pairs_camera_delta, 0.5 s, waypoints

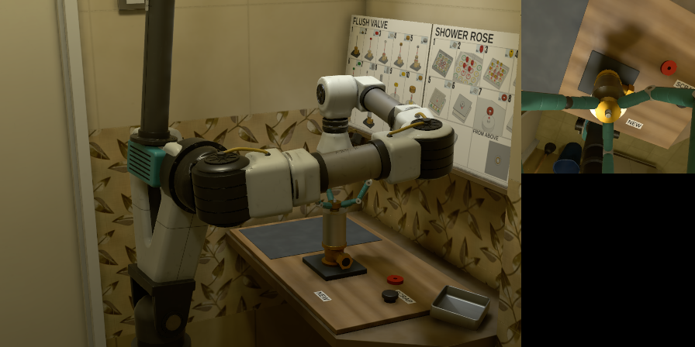R 175 97 1747, 2 96 27, 27 26 -93, 26, tips 0 -19 167, 17 10 167, -17 10 167. Camera 727, -2 -96 -27

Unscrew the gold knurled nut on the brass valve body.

position x=-1 y=-1 z=+0 rotation rx=-1.4 ry=-70.1 rz=-19.9 grip=-15 thumb thumb_x=+0 thumb_y=+6 thumb_z=-3 index index_x=-9 index_y=-5 index_z=-5 middle middle_x=+9 middle_y=-5 middle_z=-5
